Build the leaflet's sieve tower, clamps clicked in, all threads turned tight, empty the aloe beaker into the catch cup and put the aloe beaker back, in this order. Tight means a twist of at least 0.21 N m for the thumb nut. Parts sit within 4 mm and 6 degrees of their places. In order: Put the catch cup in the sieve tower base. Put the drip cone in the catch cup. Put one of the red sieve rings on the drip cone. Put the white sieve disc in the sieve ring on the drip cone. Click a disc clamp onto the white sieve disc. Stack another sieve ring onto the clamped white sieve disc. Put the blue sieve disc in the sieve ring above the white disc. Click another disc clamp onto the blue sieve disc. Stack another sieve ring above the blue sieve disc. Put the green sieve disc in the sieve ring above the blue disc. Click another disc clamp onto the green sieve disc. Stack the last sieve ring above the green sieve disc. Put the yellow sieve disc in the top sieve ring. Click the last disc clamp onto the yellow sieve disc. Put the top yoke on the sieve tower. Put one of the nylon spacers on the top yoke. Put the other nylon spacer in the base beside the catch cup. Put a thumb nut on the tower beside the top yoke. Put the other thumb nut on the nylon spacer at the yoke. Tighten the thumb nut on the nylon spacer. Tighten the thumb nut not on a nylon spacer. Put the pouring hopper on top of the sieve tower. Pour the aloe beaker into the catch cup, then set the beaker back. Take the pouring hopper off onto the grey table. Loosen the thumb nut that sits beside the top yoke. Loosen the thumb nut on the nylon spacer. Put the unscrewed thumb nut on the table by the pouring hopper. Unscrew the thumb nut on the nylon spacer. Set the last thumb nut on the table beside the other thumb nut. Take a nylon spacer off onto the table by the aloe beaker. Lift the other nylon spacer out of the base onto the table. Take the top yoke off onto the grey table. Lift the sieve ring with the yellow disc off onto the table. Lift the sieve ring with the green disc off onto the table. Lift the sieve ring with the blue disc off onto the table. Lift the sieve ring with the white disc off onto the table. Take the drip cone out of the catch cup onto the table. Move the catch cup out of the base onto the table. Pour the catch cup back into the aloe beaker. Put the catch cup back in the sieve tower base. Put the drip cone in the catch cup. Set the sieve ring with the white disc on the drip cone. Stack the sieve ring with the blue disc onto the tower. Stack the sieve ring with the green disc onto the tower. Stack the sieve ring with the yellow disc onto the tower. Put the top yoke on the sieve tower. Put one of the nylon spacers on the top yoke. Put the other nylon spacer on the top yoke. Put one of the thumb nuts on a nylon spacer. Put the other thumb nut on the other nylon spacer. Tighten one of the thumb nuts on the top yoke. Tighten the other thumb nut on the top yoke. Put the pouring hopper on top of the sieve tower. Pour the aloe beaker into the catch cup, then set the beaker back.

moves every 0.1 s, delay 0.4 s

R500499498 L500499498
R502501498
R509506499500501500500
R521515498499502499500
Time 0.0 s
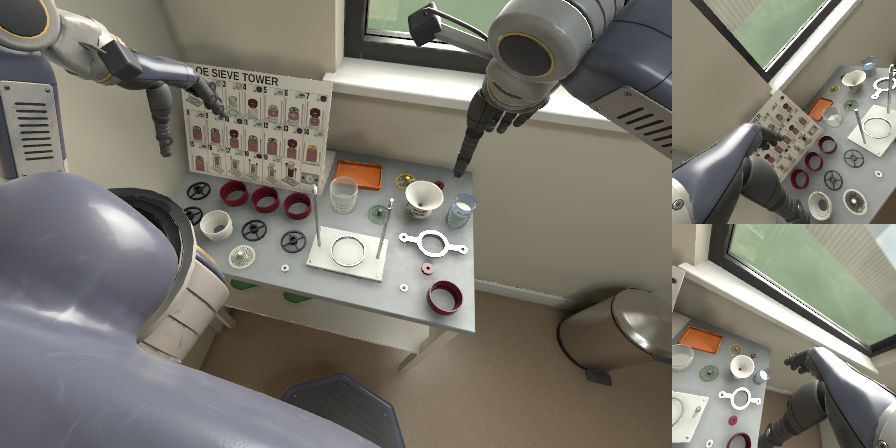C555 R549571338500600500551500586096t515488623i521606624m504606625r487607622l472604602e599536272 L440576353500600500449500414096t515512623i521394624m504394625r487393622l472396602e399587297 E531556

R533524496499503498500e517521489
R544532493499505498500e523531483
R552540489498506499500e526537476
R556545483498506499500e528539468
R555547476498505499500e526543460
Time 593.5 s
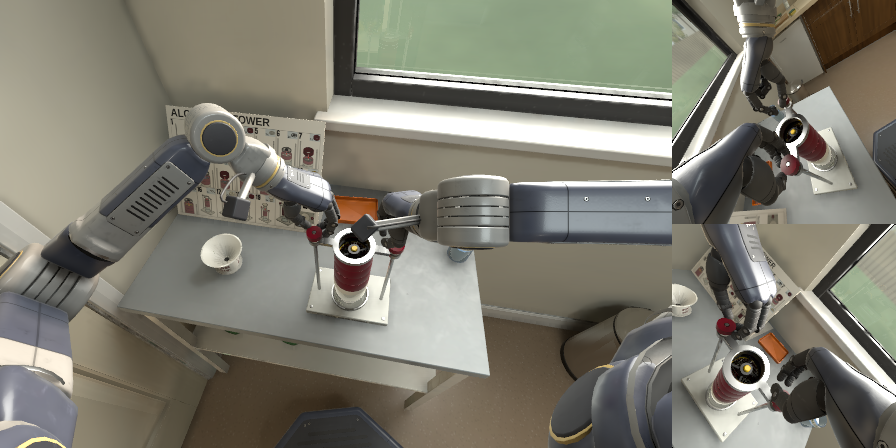C551 R523605328500600500474500596014t527543619i523572626m506572625r490541562l478540556e608544296 L488606334500600500402500481015t504463620i522428626m506437623r490457556l478458551e404585293 E495552

R498498502501486502500t506514501 L499500501500486499500t501500500m500500501r500501505e501497503
Rt504509500r500499501l500500501 Lt498496500m500503501l501500504
Rr500499501 Lm500502500l500500502
Lr500500501
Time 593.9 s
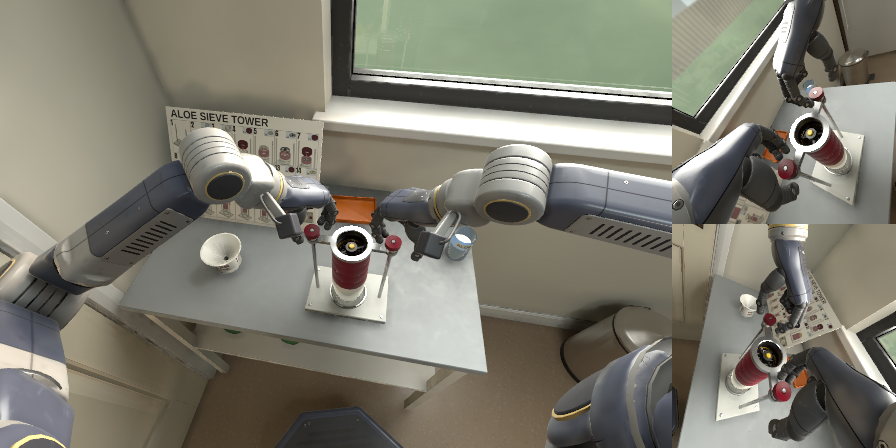C551 R524606328501600499425501566050t509508624i523573626m506574625r490541564l478540558e616547284 L487606335500600501428500431044t516483624i523423626m506425625r490459561l478460555e400586292 E495552

hold
Rt500504500i500495500m500496500 L499500499t500496500i500505500m500504500
R500501498500500499500t500511500i500494500m500489500 Lt500489500i500511500m500511500
R500501497 L499501498500500501500t501487498i499507499m500506499r500500499
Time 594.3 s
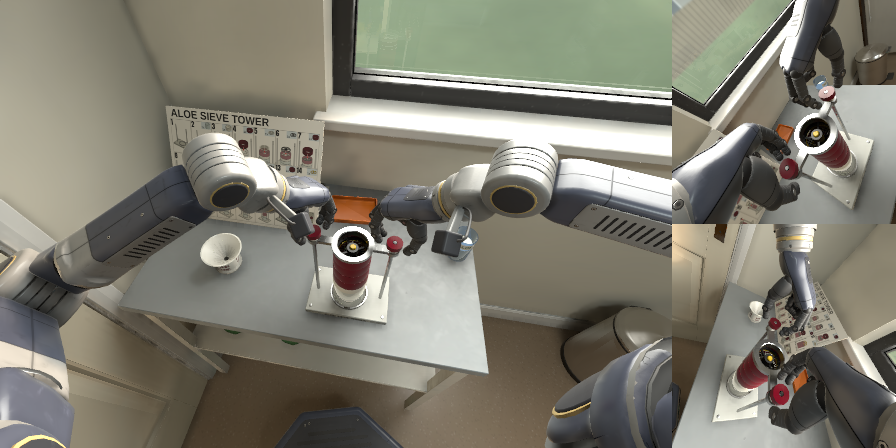C551 R524605328500600500421500561038t515520624i523573626m506574625r490540566l478540559e618549282 L487606335501600501433501426039t515480624i524427626m506427625r490460565l479461559e401585292 E495552

Rt500505500i500494500m500495500 Lt500498500i500503500m500502500r500500501
Rt501508498i500495499m500496498 Lt500495499i499505499m500503499r500501500
Rt504528489i499486495m499486493r500500498l501500498 Lt502475492i498516496m499514496r500500498l501500499
R500500498500502500500t506543478i497479491m499478488r500500497 L499499499500502500500t505457479i497524491m499522490r500500497l501500497
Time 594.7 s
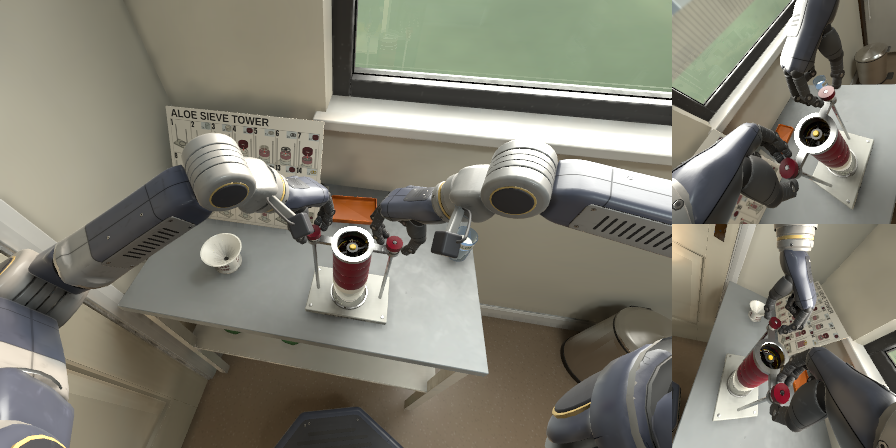C551 R524606328500600500421500561027t515526625i523568626m506567626r490540566l478540559e618549282 L487606335500600501433501426026t515474625i524433626m507433625r490460566l478461559e401585292 E495552

R499500498500511500500t505541479i497481492m499479489l501500497e498491503 L499499498500511500500t508451472i496528488m499524488r500500497
R499499498500520500500t504533485i497483494m500482492r500500497 L500499498500521499500t507455475i496526489m499520489r500500497
R499499499500525500500t505533485r500500497l501500498 L500499498500526499500t506458478m500518491r500500497l500500498
R499499500500527500500t508536484i498482494m501479492l500500498 L500499499500527500500t503463483i494522492m503512495r500500497l500500498
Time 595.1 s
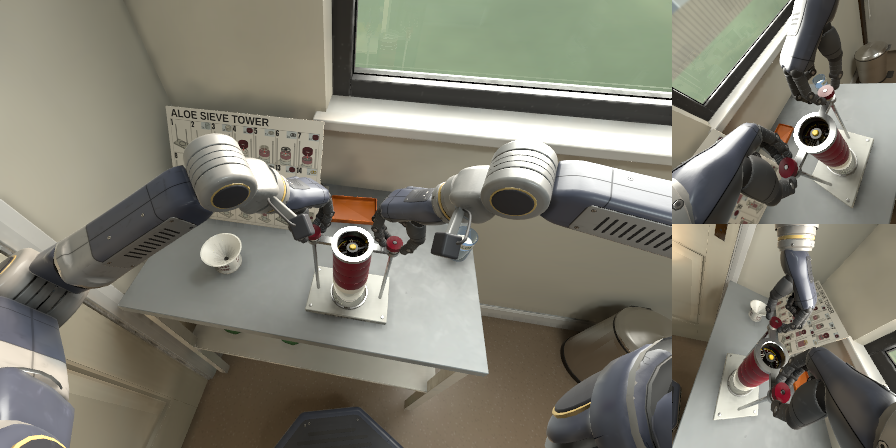C551 R525606327500600500421501561021t515529624i524564625m506566625r490540565l479540558e618549282 L487606334499600501433500426022t514472624i524435626m506436625r490460565l479461559e401585292 E495552

R500499500500527500500t511537483i498484494m500479491r500500497l500500498 L502499497500527500500t498470487i494520493m501509496r500500497l500499498
R501499500500527500500t514535484i497486495m499480491l500500498e484496525 L502499496500527500500t494477492i496517495m501505498r500499497l500499498
R501499500500528500500t515530488i497491496m497483493r500501497l500501498 L502499495500528500500t490484495i498515496m502501500l500499498
R502499500500528500500t518525492i497494498m497485495l500501498 L503499495500528500500t487489497i499513497m502498501r500499498l500499498
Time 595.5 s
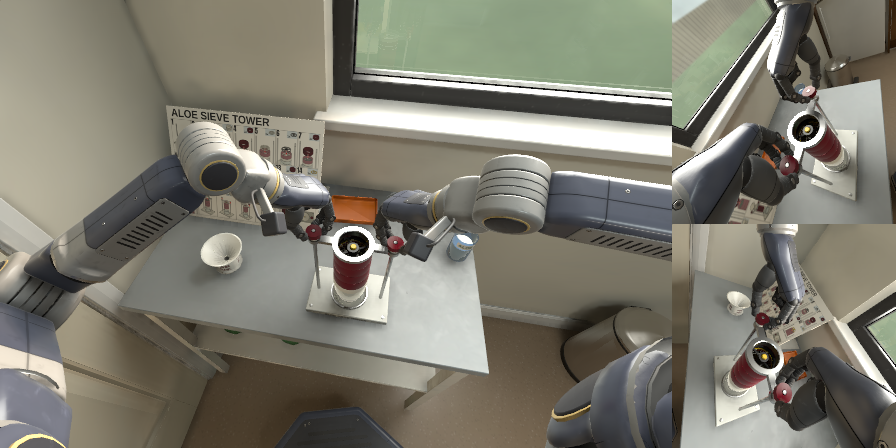C551 R525606327500600499442501581020t509529623i523562624m506566625r490540562l479540556e617546284 L487606335500600501414500449017t521469624i527433626m505441623r490460561l479460555e400585291 E495552

R502499500500528499500t521521494i498496499m497487495r500501498l500501498e473496531 L503500494499528500500t487491497i499513497m502497501r500499498l500499498
R503499500500527499500t522519495i498498499m498488495 L502500493499527500500t492493498i499512497m501496501
R505499501500518499500t513517495i499500500m498488495r499501499l500501499 L501500493499518501500t499494498m501499500r500499499
Rt499509497i499500500m499485494l500501499 Lt503493498i498516495m501500499r499499499
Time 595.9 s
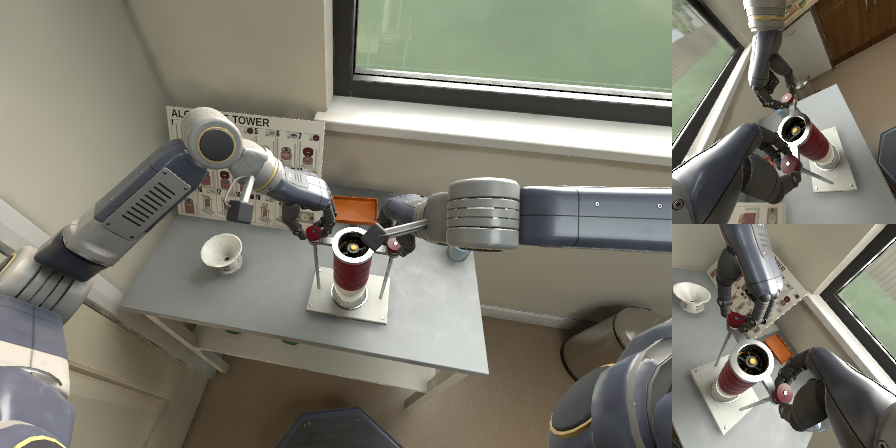C551 R524606327499600500478500597018t502530622i524560624m508567625r490540558l479540553e610545294 L487606335501600501401501486018t523469624i524431627m505441624r490459558l478459553e402585292 E495552

Rt493515494i499495498m500487495r499501499 L500499492t503489497i498519494m501502499r499498499
Rt493519492i499492497m500486495r500502499 Lt504485495i498519494m500502499
Rt495519492r500501499 Lt503487496i498515496r500499500
R505499496t494510496i500498499m499492496r500500502l500499501 Lt501496499i499505499m500501500r500501500
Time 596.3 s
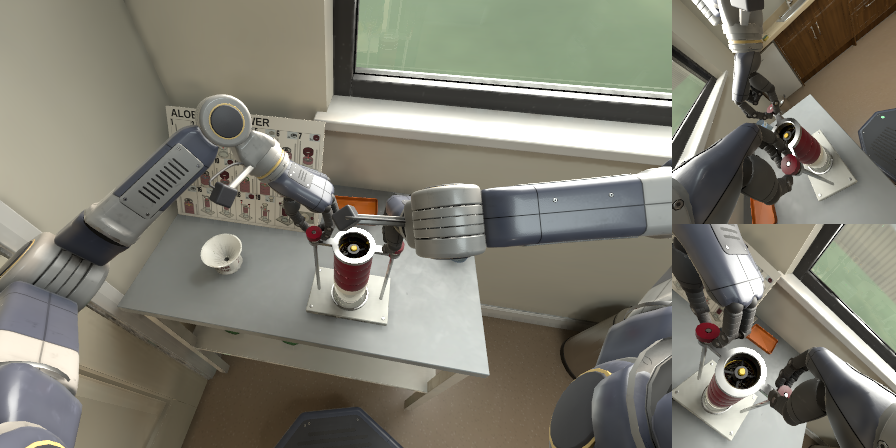C551 R524606327499600500506500600009t526538622i523559624m506565625r490541557l478541551e601544303 L488606335501600501401501515017t511468623i524431626m506440624r490458556l478458551e407583296 E495552

R505499496499498499500t491492502i500508502m499501499r500499503l501499503 L499498492500498501500t500501500i500499500m500499500
R505499495499482499500t489479504i501515502m500509500r500498508l501497506 L499498492500483501500t500503500i500498500m500497500e489501492
R505499495499465499500t488476504i501516502m500509501r500499505l501498507e535501462 L499499493499467501500t500504500i500497500m500496500e483503487
R506500494500458499500t486473504i501510501m500508501e536502455 L500499494499459500500t500505500i500497499m501496499e484504486
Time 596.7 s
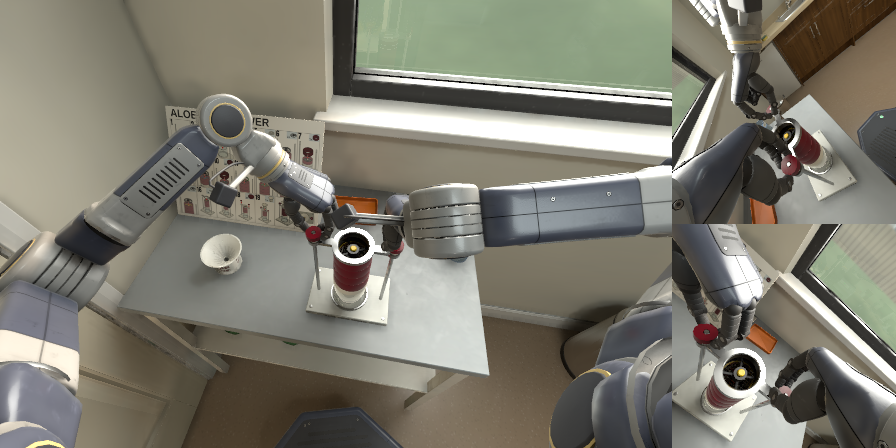C551 R523606327499600501507499600002t526543620i523557623m507564625r490543556l478542551e600544304 L488606335501600501401501515016t511468623i524432626m506441623r490457556l478458551e407583296 E495552

R507501495500457499500t484471503i500503500r500500502e528499458 L502499495500458500500t502508501i500495499m501491500r500501504l501502504
R503500499500460501500t493490500m500501500r500500502l500500502e518495468 L502500497500460500500t503507501i500497499m501490500l500501503
R500499501500463501500t500502500r500500502l500500501 L500500500500462500500t503505501i500499500m501490501r500501507l500502506
R498499502501471501500t503507500m500499500r500500502 L498500501500471499500t502503501i500501500m500496501
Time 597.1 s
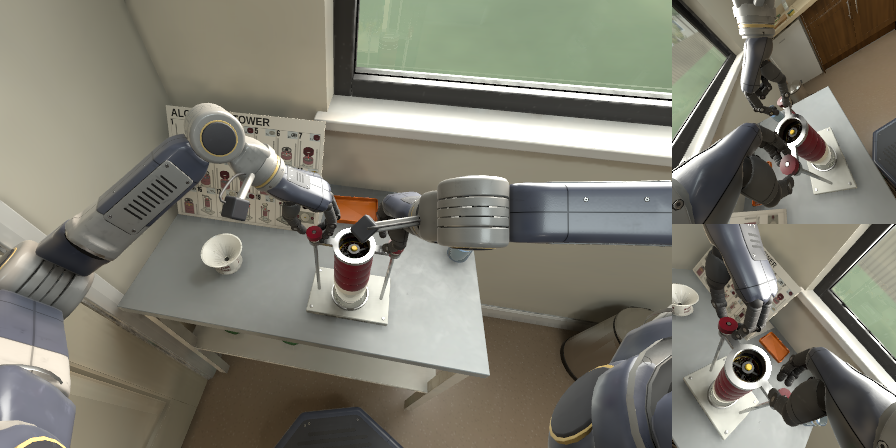C551 R524606327501600499473501596027t523530623i524572625m506572625r490541563l479539557e608544297 L487606334500600500402500482024t511471623i524428626m505436624r490458556l478458551e403583293 E495552

R498499502501485501500 L499499500500485499500m500501501r500500504l501501504
Lt501501500i500501500r500500502
Lr500500502l501500502
R500499497500500501500
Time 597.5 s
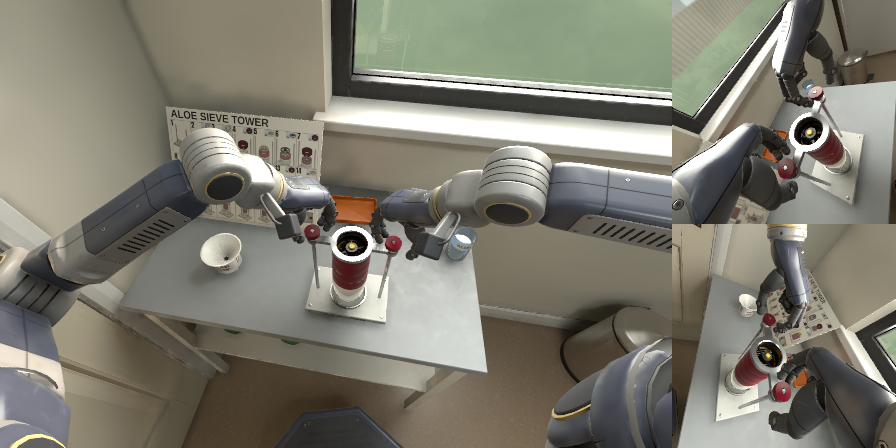C551 R524606328501600500426501567043t513515624i524573625m506574625r490541565l478539560e616543284 L487606335500600501427500431038t514478624i524425625m507425625r490459562l478460556e399584292 E495552

hold
Lr500500501
Rt500506500i500493500m500492500 Lt500493500i500507500m500508500
R500500498t500511500i500490500m500490500 L499501499t501496500i500502500m500502500
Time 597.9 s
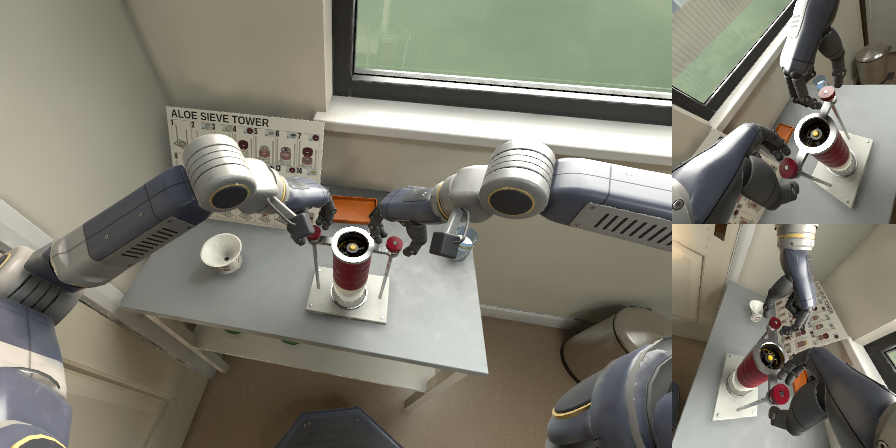C551 R524606328500600500421500561039t515519624i524573625m506573625r490541566l478539560e617545283 L487606334500600500433500426038t514480624i524426625m506427625r490460565l479461559e400584292 E495552

R500501497500500499500m500495500 Lt502480495i499510498m499510497r500500498l500500498
Rt500503500m500498500 Lt500496500i500505500m500505500r500501500l501500500
R500500498t501505499m500495498 Lt500503500i500504500l500500501
Rt503525491i498488496m500484494r500500498l501501498 Lt501492498i500504499m500503499l500500501
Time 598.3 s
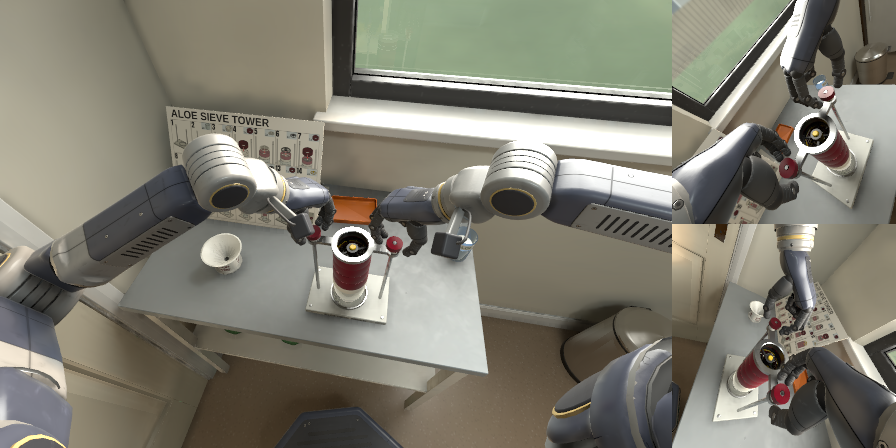C551 R524606328500600500420500561033t515522624i524570625m506569625r490541566l478539560e617545282 L487606334500600500433500426032t515477624i524430625m506430626r490459566l479461560e400584292 E495552

R500500499500505500500t506542479i497479491m499476488r500500497e498495502 L500500499500505501500t503470489i498513496m499512494r500499498l500500498
R500500498500515500500t507546474i496476489m499474486l501500497e496488504 L499500498500516501500t506454476i497521491m499519489r500500497
R499500498500523500500t507547474i496475489m499472486r500500497l501500497 L499499499500524500500t506453474i497523491m499520490r500500497
R499500499500526500500t508545475m500473487r500500497 L500499499500526499500t506455475i497525490m500520490r500500497l501499497
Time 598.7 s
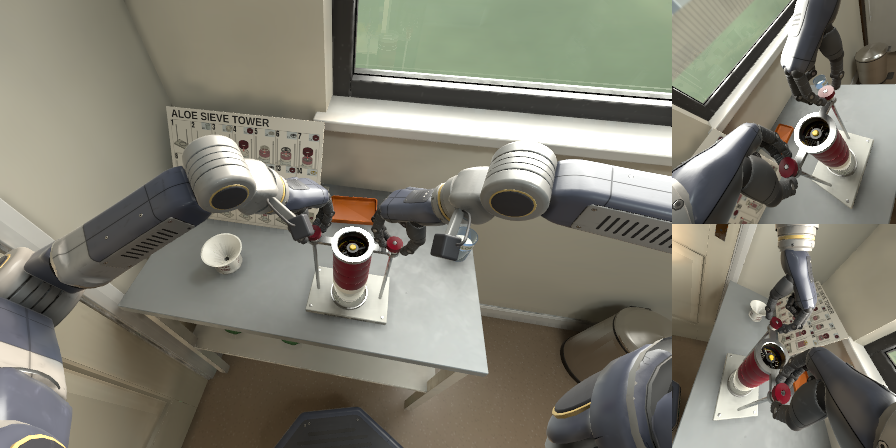C551 R525606327500600500420500561024t515527624i524565625m506567626r490541566l478539560e617545282 L487606334500600500433501426026t515474624i524433626m506435626r490460566l479461560e400584292 E495552

R501499500500527500500t510542478i499477491m502475488l500500498e490510519 L502499498500526499500t504457477i497527490r500500497
R501500500500527500500t511539481i499481493m501477490r500500497l500500498 L502499497500527500500t502456475i496528489r500500497
R502500500500528500500t512533486i499486495m500480492l500500498 L503499495500528500500t498458477i496527489m498517492r500500497l500500498
R502499500500528500500t513526491i497492497m501485494r500501497l500501498 L503499493500528500500t494463481i498523492m498513494l500500498
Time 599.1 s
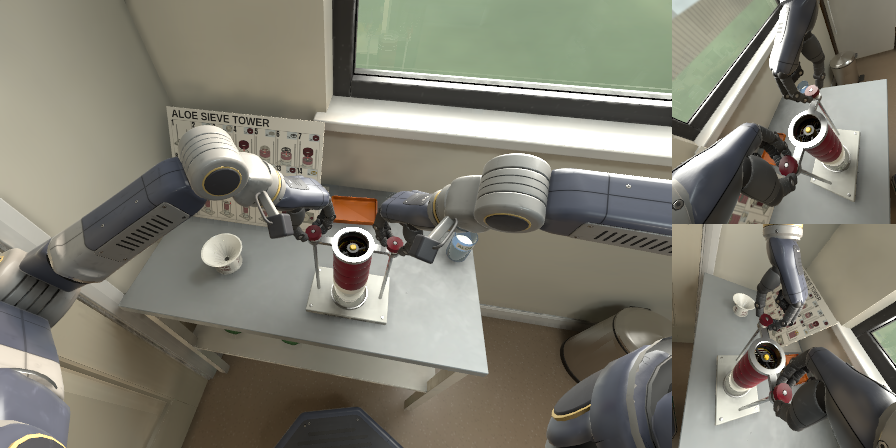C551 R524606327500600500437500578020t511530623i521563625m503565625r490541562l479540556e616542284 L487606335500600500417500445019t518469623i524432625m504438623r490460563l479461557e399584291 E495552

R502499500500528500500t513518494i498494498m501488495r500501497l500501498 L502499493500528500500t490466484m499509496r500499497l500500498
R502500499500527500500t513513497i498497499m500490496l500501498 L502499493500528501500t487469486i501521494m500507497l500499498e512493513
R502500499500522499500t513510498i499499500m500492497r500501498 L502499492500524501500t486472488i500519494m500506497l500499498e511492512
R501499498499512499500t514513497i498497499m499490496l500501499 Lt484474489i499520493m501506497r500499499
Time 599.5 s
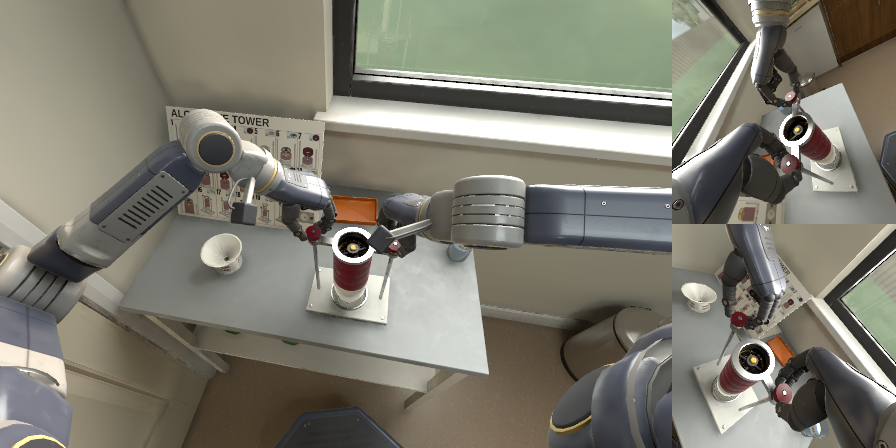C551 R524606327500600500472500596019t508529623i524561624m506566626r490540559l479540554e611544292 L487606335501600501402501480017t526468623i520432625m506441623r490460560l479460554e401584292 E495552

Rt513521494i498493498m499486495r499502500 L501499495499505500500t483477490i498518494m501506497l500499499
Rt506528490i498489496m498482492 Lt482478491i498517495r499499499
R503500498500501500500t506535484i497485494m498478489 L500499495t483475489i498517495m501507497r499499499
Rt501531486m499477489r500500499 Lt486471487i498519494m501509496
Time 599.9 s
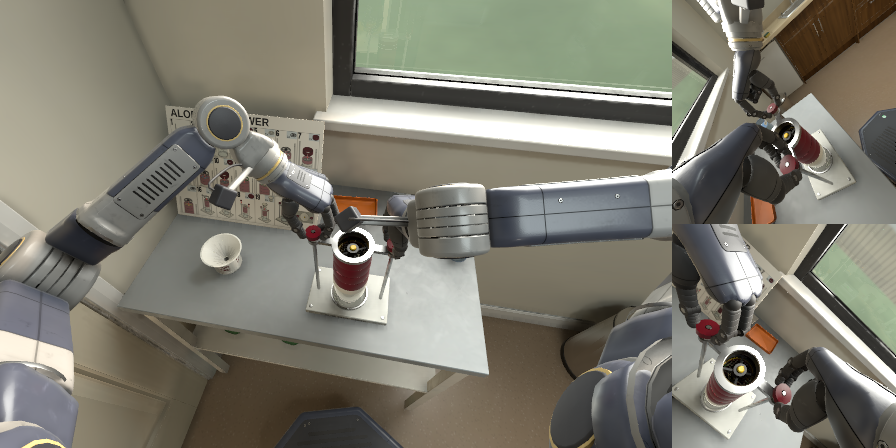C551 R524606327500600500505500600022t514527624i524562625m507566626r490542556l478541551e602544303 L487606335501600501401501514018t526468623i524432626m505439624r490459557l478459552e405581296 E495552

Rt497528488i498487495 Lt488469485i497520493m501512495r500498499
Rt496521492i499490497m500482493 Lt501478491i497517494m500509496r500499500
Rt494501500i500498500m496494498r500500501 Lt508501502i499505499m500501500
R504498492t495487504i500504501m495505501 L497498494500498502500t509519508i501496501m499495501r500501500
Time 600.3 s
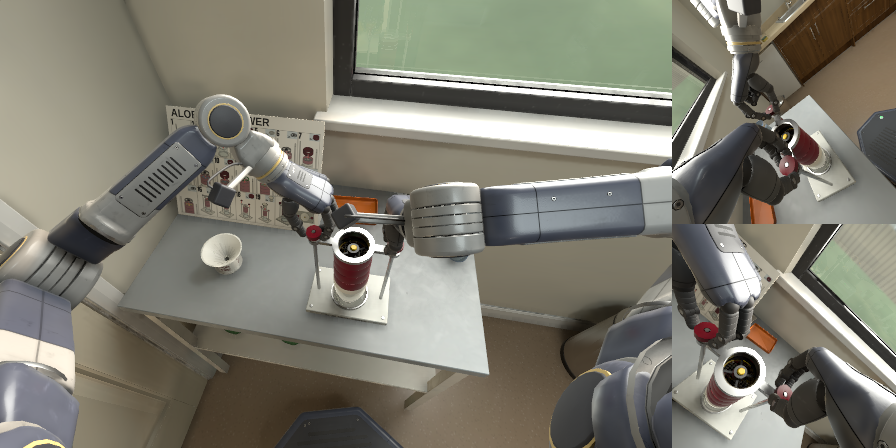C551 R524606327499600500507500600013t523534623i523559624m505565625r490543557l478542551e601545304 L487606335502600501401502515019t514468623i524431626m505438624r490458556l478458551e406581296 E495552

Rt495484505i500505501m497506501 L496498494500480502500t506521508i501494501m500494501r500501500
R503498493t495483505i500505500m498506500 L496500494500460502500t506521507i500493500m500493500
R502492494t494483505i500505500m499506500 L497503494499451501500t507520506i500494500m500494500e481504483
R503485495t489473505i500513500m500510500r500499502l500499501 L498505495499449501500t509525506i500495500m500492501r500501502l500500502e493511489
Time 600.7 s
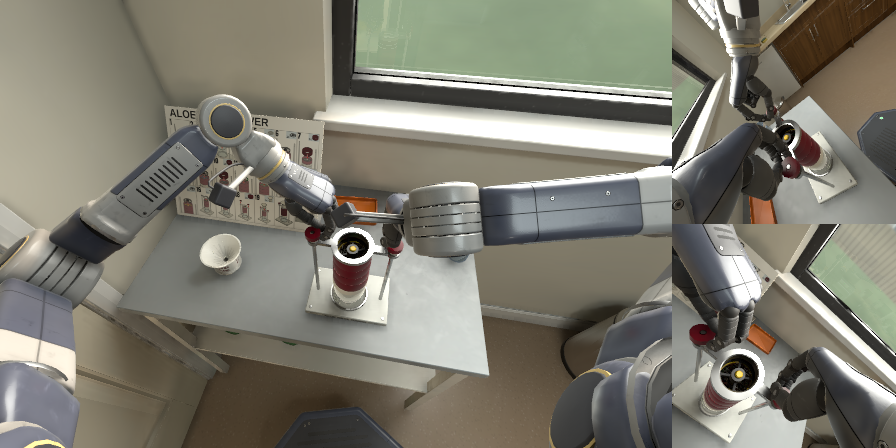C551 R523606328499600501507499600000t529547618i523557624m507562625r490543556l478542551e600545304 L488606334502600500401502515000t504449615i524435625m506441623r490457556l478458551e405581296 E495552

R506483498t488477502i500514500m501508500r500498506l501498505 L499506497499449501500t512528507i500499500r500501506l500501503e504515496
R511486498t492488501i500511500l500499504e512500487 L500506498499449500500t515529506i499500500m501495501r500500505l501503504
R520489496t495497501i500504501m501502500r500500504l500499503e519504478 L500500500500463499500t509511502r500501503l501502505
R529491494r500500502l501498503 L500498500501484499500t501497500r500500502l500500503
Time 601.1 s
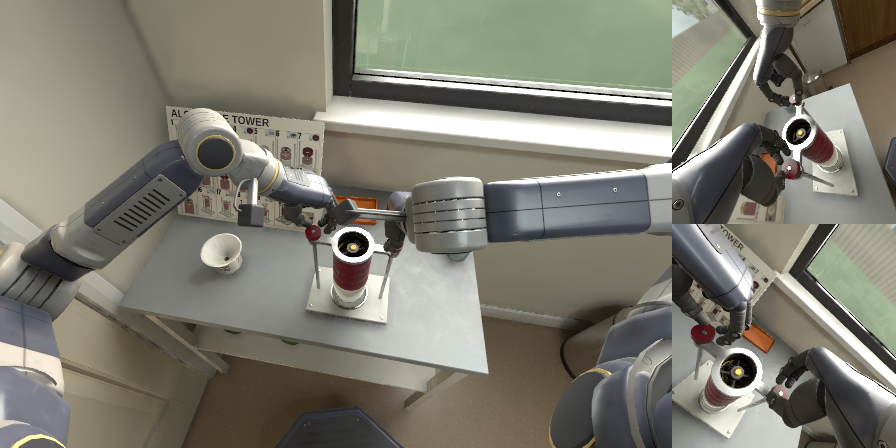C551 R524603328500600501508499600020t525532622i523565625m504569625r490543557l478542551e600544305 L487604335500600502408501460015t504460618i524427625m506433623r490458556l478458551e400582292 E495552

R529493494m501500500r500500502l501499503 Lt497492500m500499501r500500502l500500503
R522495495r500500502 Lr500500502
R511497496r500500502 Lr500500502l501501502
R503499498l500500502 Lr500500502
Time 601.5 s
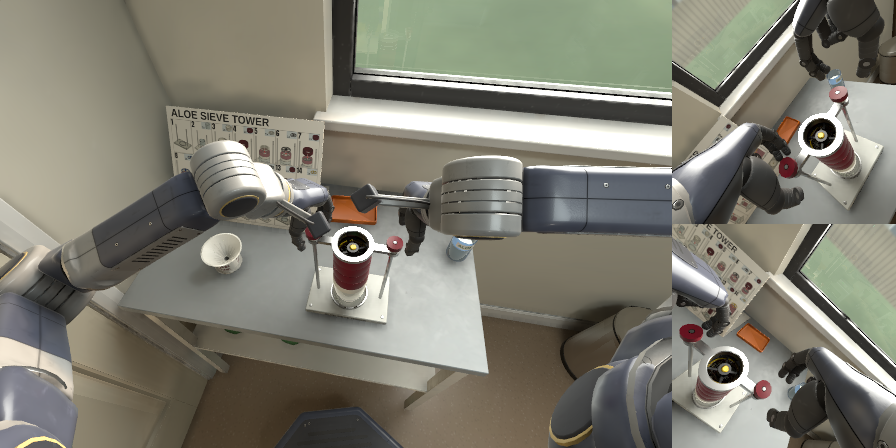C551 R531597327500600500507500600046t516516624i523577625m506576625r490541563l478540555e606543298 L487606334500600500447500415046t518488625i524426625m506427625r490459562l479461556e403585293 E495552

Rr500499501 Lr500500502
hold
Lt500498500i500502500m500502500
L500500498t500489500i500510500m500511500
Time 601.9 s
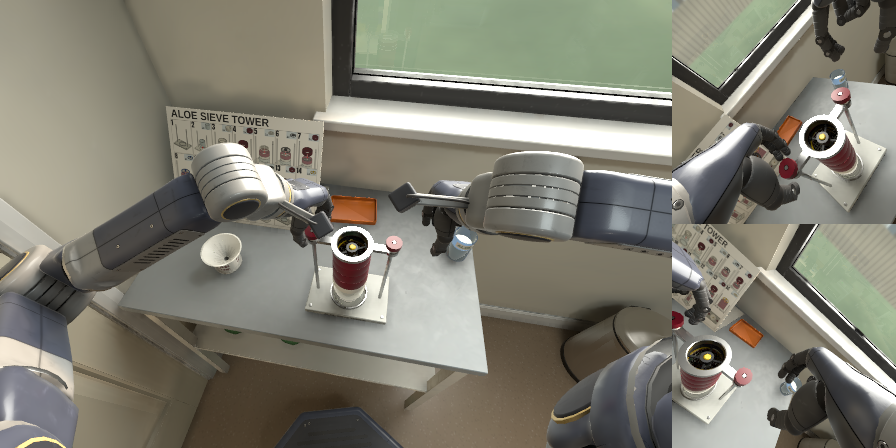C551 R539596325500600500507500600044t515517625i523577626m506576625r490541565l479539558e615544286 L487606335500600501448501414039t515480625i524426625m506426626r490459564l479461559e403585294 E495552

L499501498t500491499i500504500m500504499
Lt500499500i500501500m500502500
Lt500498499i500502499m500502499
Lt502477493i499513497m499513496r500500499l500499499
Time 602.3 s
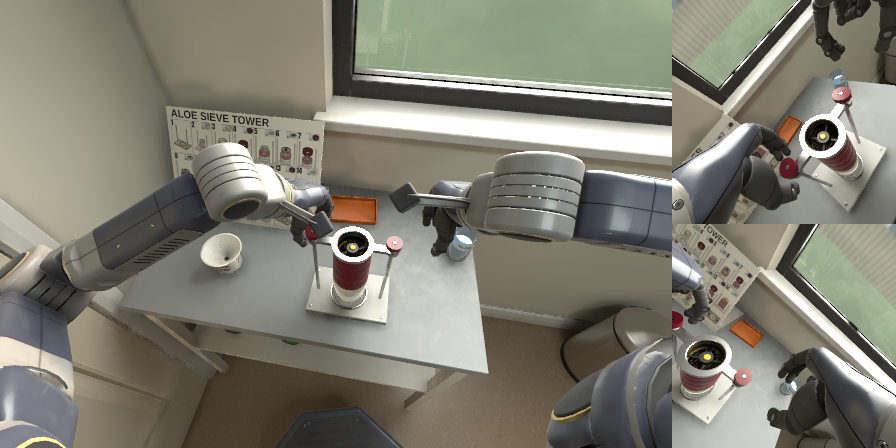C551 R539596325500600500507500600044t515517625i523577626m506576625r490540566l479539560e615545285 L487606334500600501448501414037t515479625i524427625m506428626r490459566l479461559e403585294 E495552

Lt505459482i497523493m499522491r500500497l500500497
L500499499500508500500t507451472i496527489m499524487l501500497
L500499499500518500500m499522488r500500497l501499497
L500499499500524500500t507454473m500521489r500500497l501499498
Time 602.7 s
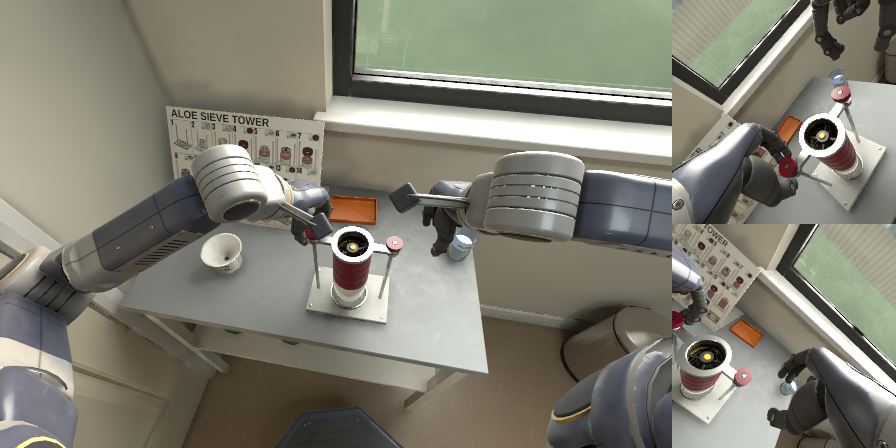C551 R539596325500600500507500600044t515517625i523577626m506576625r490540566l479539560e615544286 L487606334500600501448501414026t515474624i524432625m506433625r490459566l479461559e403586293 E495552

R500499499 L500499499500526500500t506455475m501519491l500500498
L502499497500527500500t501458478i501525491m498517492r500500497l500500498
L502499496500527500500t497463482i502522493m499514494l500500498
L502499495500527500500t493467485i502520494m499511495r500499497l500499498
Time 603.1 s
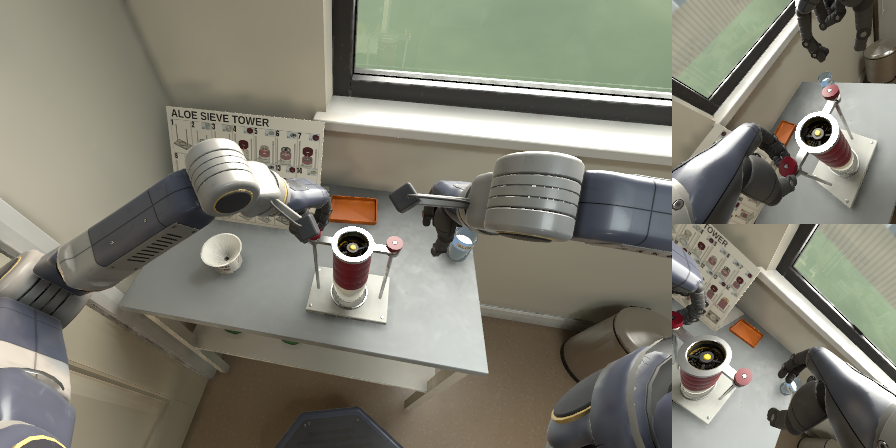C551 R539596325500600500507500600044t515517625i523577626m506576625r490540566l479539560e615544286 L487606335500600501434500425019t517470624i519433625m506438624r490459562l479460556e402586292 E495552

L503499495500528500500t489472488i501518494m501506497l500499498
L502499496500528500500t486478492i500515496m501505498r500499498
L502499495499528500500t483482494i499513497m501502499l500499499e508494510
L501499495499528500500t483484495i499512497m501501500r499499499l500499499e510492512
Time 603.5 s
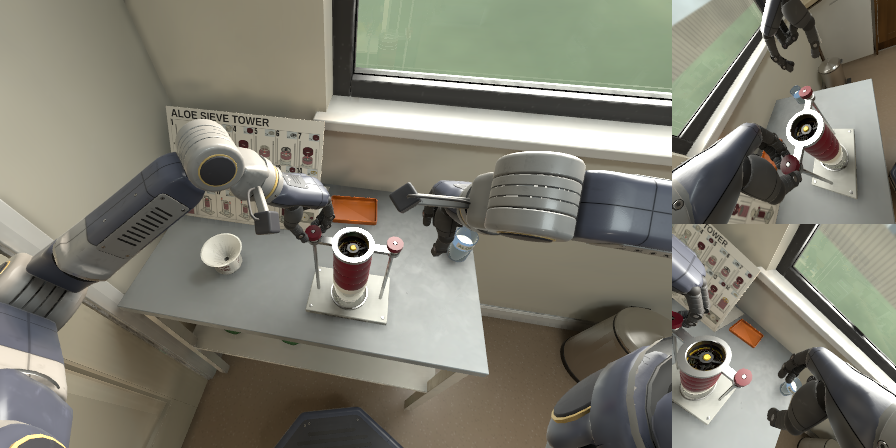C551 R539596325500600500507500600044t515517625i523577626m506576625r490540566l479539560e616544285 L487606335500600501411500455018t525469624i522432626m505441624r490460559l479460553e400586290 E495552

L502499493499528500500t490486495i499512497m501499500e512493512
L501499491499521500500t502495499i500511497m501497501r499499499
Lt505498500m501495502r500499499
Li499513496m501494502
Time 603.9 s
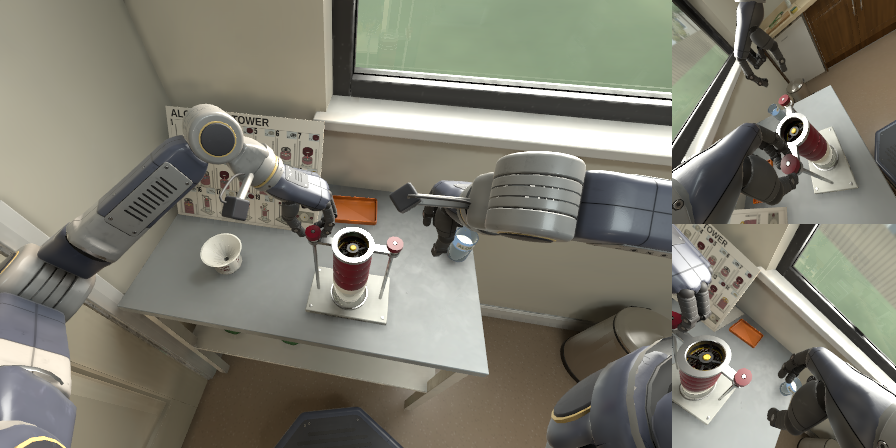C551 R539596325500600500507500600044t515517625i523577626m506576625r490540566l479539560e616544285 L487606335500600501400500492016t513467623i524431626m505442623r490459557l478459552e403584293 E495552

Lt505496499
L499499493500502501500t506493499i498513497m500501500
Lt504496499i499505499
L498499494499500501500t501499500i500498501m500502500
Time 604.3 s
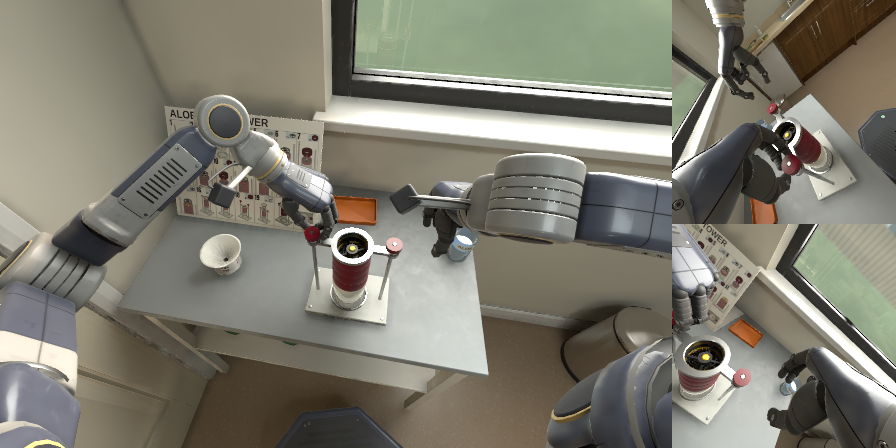C551 R539596325500600500507500600044t515517625i523577626m506576625r490540566l479539560e615544284 L487606335501600501401501514013t509465622i525432626m506443623r490457556l478458551e405583296 E495552

L497499494499487501500t501500500i500496500m500499500
L497500495499470501500t502501500i501495500m500498499
L498500495499459500500t502503500i500495500m500497499
L499500496500456500500t505509501i500493500m500491500r500501502l500501501e486502488
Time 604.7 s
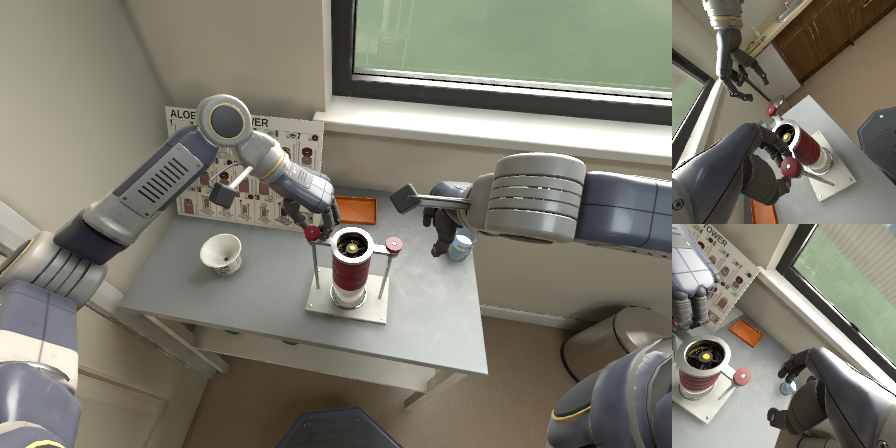C551 R539596325500600500507500600044t515517625i523577626m506576625r490540566l479539560e615544285 L487606335501600501401501515016t507468623i524434626m506439625r490457556l478458551e406583297 E495552

L499500498500455500500t508511501i499497500m500490500r500502506l501502505
L500500499500456500500t509509501m500491500r500501505l500501504
L500499500500469500500t505504501m500497500r500501503l500501503
L500499499500487500500r500500502l501502503
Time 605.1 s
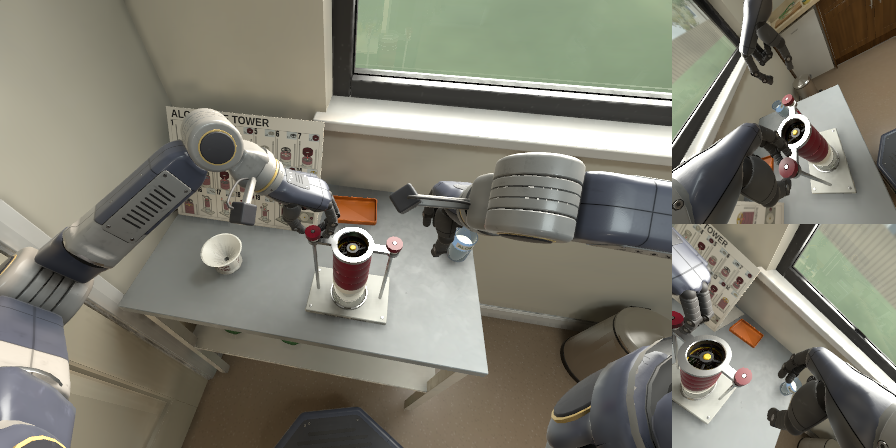C551 R539596325500600500507500600044t515517625i523577626m506576625r490540566l479539560e615545285 L487606334500600500405500470025t506471623i525428626m506434625r490457556l478458551e402585293 E495552

L500499499t500499500m500502500r500500502l501502503
Li500501500r500500502
L499499499501500500500t500498500i500503500r500501504l500499503
L499500499t500490500i500511499m500509500l500499502
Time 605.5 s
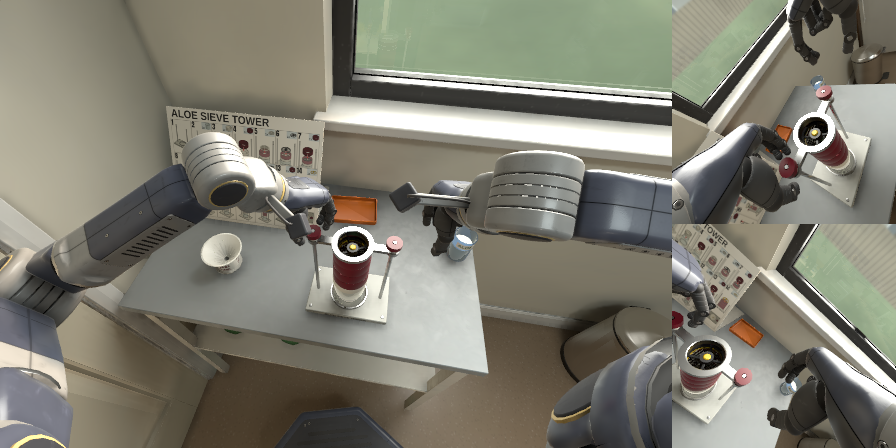C551 R539596325500600500507500600044t515517625i523577626m506576625r490540566l479539560e615544286 L487606335500600500432500426040t515481624i524426626m506425625r490459561l478460555e400584292 E495552

L499501498500500500500t500489500i500506499m500511500
Lt500496500i500506500m500506500
Lt500502500i499500500m500504500
Lt501487496i499508498m500505498r500500499l500500499
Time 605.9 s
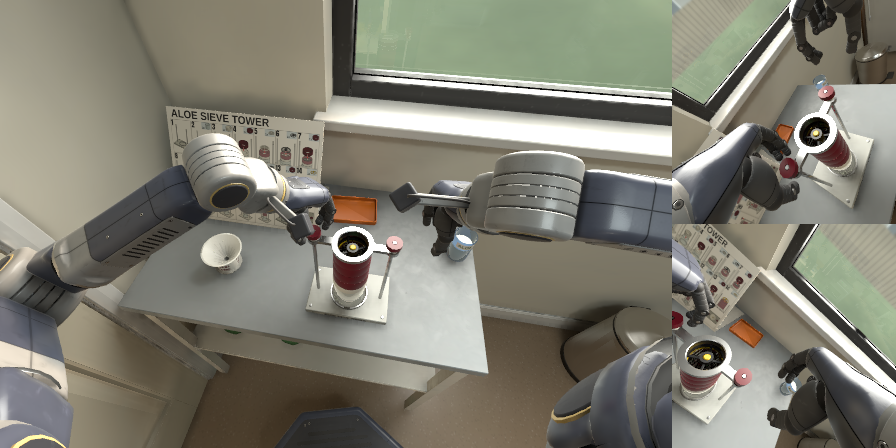C551 R539596325500600500507500600044t515517625i523577626m506576625r490540566l479539560e615544285 L487606335500600501433501426037t515479624i524428626m506427625r490460565l479461559e400584292 E495552

Lt503467487i497517494m499515493r500500497l501500497
L499500499500508500500t506452474i497526490m499522488
L499499499500519500500t507453473i496526489m499523488r500500497
L500499499500525500500t507453473i496527489r500500497l501500497
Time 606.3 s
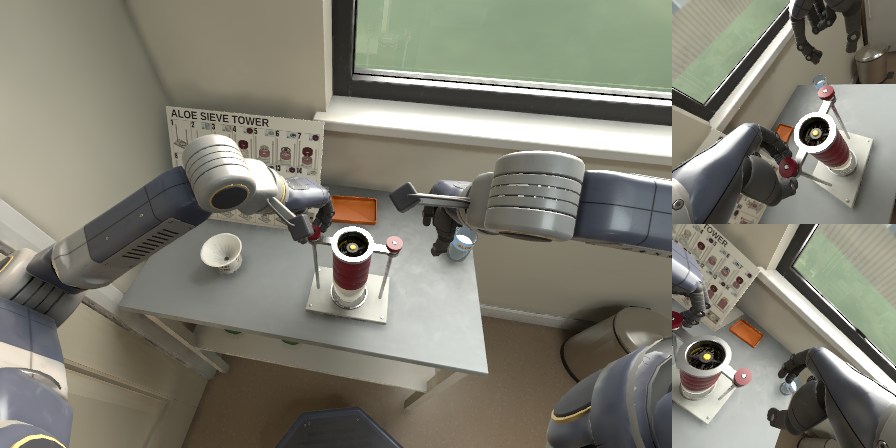C551 R539596325500600500507500600044t515517625i523577626m506576625r490540566l479539560e615544285 L487606334500600501433501426026t515474624i524432626m506435625r490460566l478461560e400585292 E495552

L501499499500526500500t504455475i495526489e498496501
L501499497500526500500t500457477i497526490m498519490r500500497
L501499496500527500500t496462481i495521492m498515493r500500497l500500498
L501499496500528500500t492468486i500519494m499511495l500500498
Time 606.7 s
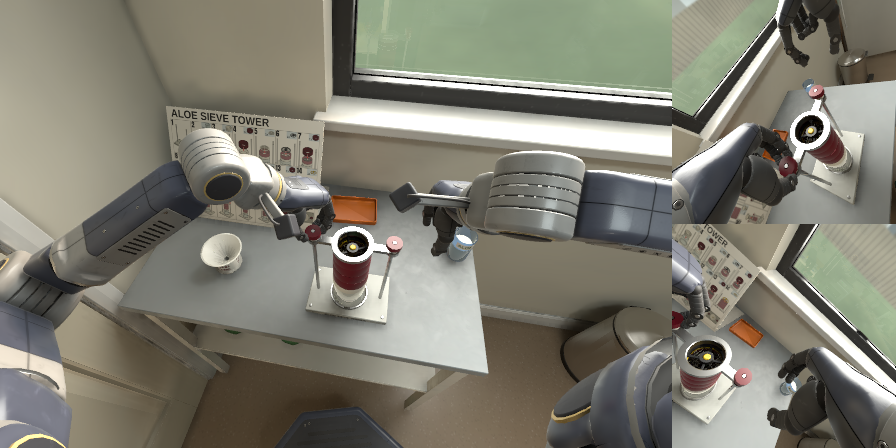C551 R539596325500600500507500600044t515517625i523577626m506576625r490540566l479539560e615544285 L487606335500600500421500439020t518470624i523433625m507437624r490460563l479461557e400585291 E495552

L501499496500528499500t489472489i499518495m501508497r500499497l500499498
L501499495500528500500t485476490i500517495m501506497
L502499494499528500500t488478491i500516495m501503498l500499499e513493513
L502499493499521500500t489482494i500515496m501500500r499499499l500499499e510493510
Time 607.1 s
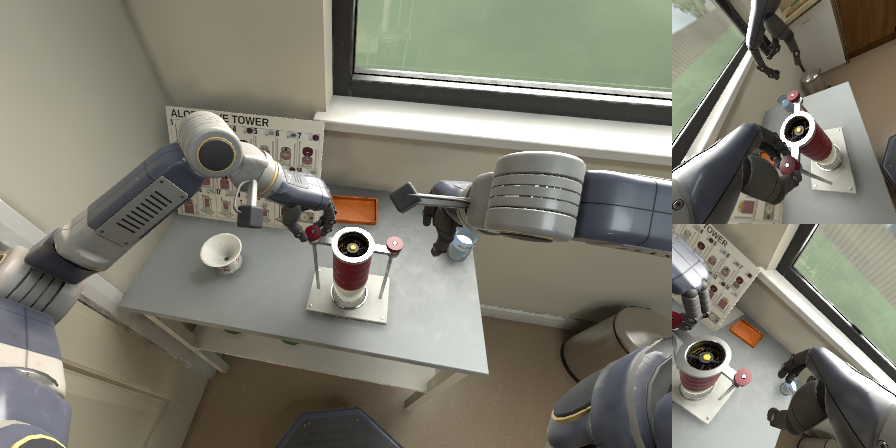C551 R539596325500600500507500600044t515517625i523577626m506576625r490540566l479539560e615544285 L487606335500600501404500473018t526469623i523432625m505440623r490460559l479461554e400584292 E495552

Lt500488496i498518494
Lt505488497i497520494m501500501r500498499l500499499
Lt507489498i498516496
Rt500502500i500498500m500498500 Lt506490498m501499501
